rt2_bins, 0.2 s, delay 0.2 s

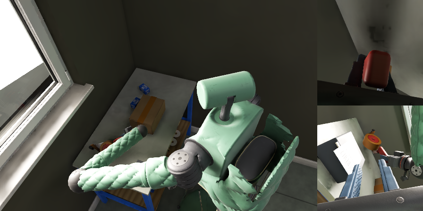R 328 201 138, 94 31 -12, 17 -13 98, 32. L 684 175 128, 67 34 -66, -74 26 -62, 22. Base. Camera -194 612 1597, 46 -43 -77, -74 -67 -7

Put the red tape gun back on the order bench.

0 128 128 115 122 121 127 181 128 128 112 166 148 108 255 128 128 128
